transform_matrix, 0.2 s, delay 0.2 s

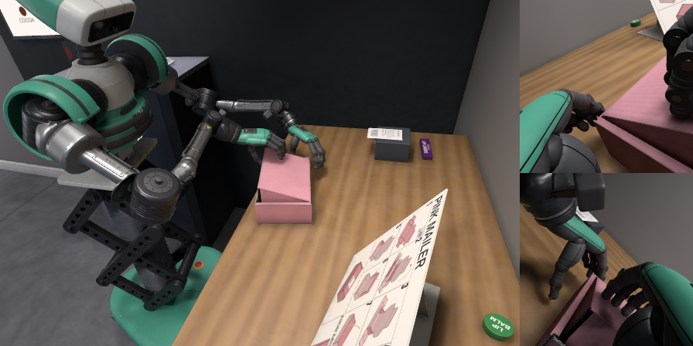R 480 80 104, 35 8 -93, 91 20 36, 59, tips 15 10 124, 21 84 125, 4 84 125, -13 78 121, -27 79 110. L 583 130 42, 2 -43 -90, -86 45 -23, 83, tips 15 2 124, 21 -95 125, 4 -95 125, -12 -96 122, -28 -97 106. Base. Camera 635 -786 649, -18 80 -57, 98 16 -9
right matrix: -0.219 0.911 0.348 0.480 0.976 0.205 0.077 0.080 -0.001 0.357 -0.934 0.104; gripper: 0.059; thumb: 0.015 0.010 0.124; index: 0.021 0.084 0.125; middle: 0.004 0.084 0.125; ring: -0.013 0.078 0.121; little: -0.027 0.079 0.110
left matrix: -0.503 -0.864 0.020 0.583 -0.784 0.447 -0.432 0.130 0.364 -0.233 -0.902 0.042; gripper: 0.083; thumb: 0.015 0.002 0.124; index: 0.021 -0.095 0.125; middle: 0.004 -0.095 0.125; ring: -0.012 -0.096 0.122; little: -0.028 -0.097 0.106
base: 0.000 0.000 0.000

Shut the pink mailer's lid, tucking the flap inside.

right matrix: -0.218 0.948 0.232 0.475 0.976 0.213 0.048 0.081 -0.004 0.237 -0.971 0.080; gripper: 0.051; thumb: 0.015 0.014 0.124; index: 0.021 0.079 0.125; middle: 0.004 0.079 0.125; ring: -0.013 0.077 0.121; little: -0.027 0.078 0.110
left matrix: -0.503 -0.864 0.020 0.584 -0.784 0.447 -0.431 0.130 0.364 -0.233 -0.902 0.042; thumb: 0.015 0.003 0.124; index: 0.021 -0.096 0.126; middle: 0.004 -0.096 0.125
